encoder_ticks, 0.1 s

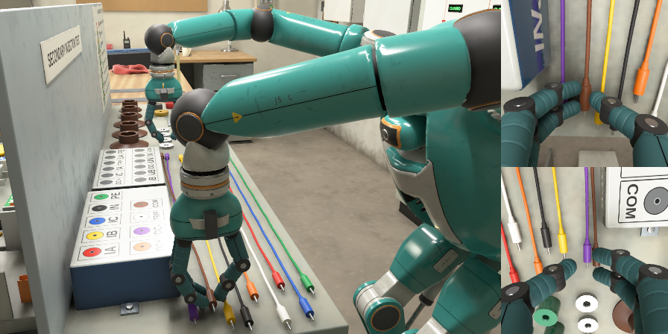R joints 121 70 -94 72 107 -83 26, 614 -321 869, -2 0 -100, 100 1 -2, 16, tips 0 -17 145, 12 16 147, -12 16 147. L joints 123 69 -104 79 108 -74 32, 598 301 826, -2 1 -100, -100 0 2, 7, tips 0 13 146, 12 -11 146, -12 -11 146. Torso joints 367. Base. Camera 667 805 1189, -22 -91 -34, -97 23 1
3419,2843,978,2872,3261,1101,2348,16,0,-17,145,12,16,147,-12,16,147,3442,2835,869,2950,3281,1202,2409,7,0,13,146,12,-11,146,-12,-11,146,367,0,0,2048

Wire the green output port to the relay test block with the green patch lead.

3420,2843,978,2872,3261,1101,2347,16,0,-18,145,12,17,147,-12,17,147,3435,2833,870,2951,3277,1210,2412,0,0,9,144,12,-8,145,-12,-8,145,367,0,0,2048
